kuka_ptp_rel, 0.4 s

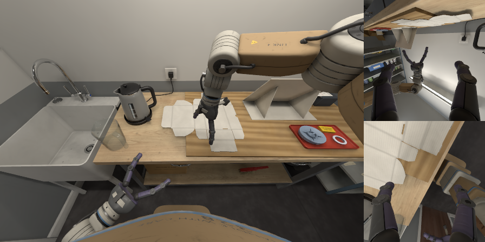R joints 107 4 -106 80 -75 20 -35, 419 -87 185, 0 5 -100, -93 -36 -2, 126, tips 0 -74 146, 0 74 147. L joints -14 49 -72 130 40 9 -83, 255 109 156, 78 -63 0, 63 78 0, 126, tips 0 75 146, 0 -74 147. Torso joints 626. Base. Head 0 48. Camera 93 2 594, 67 0 -75, 0 -100 0

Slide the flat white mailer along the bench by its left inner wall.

R: PTP_REL {A1 -2.55, A2 4.90, A3 -4.28, A4 -2.20, A5 2.01, A6 -1.45, A7 -36.14}
L: PTP_REL {A1 -0.02, A2 0.02, A3 0.00, A4 -0.09, A5 0.02, A6 0.11, A7 0.06}
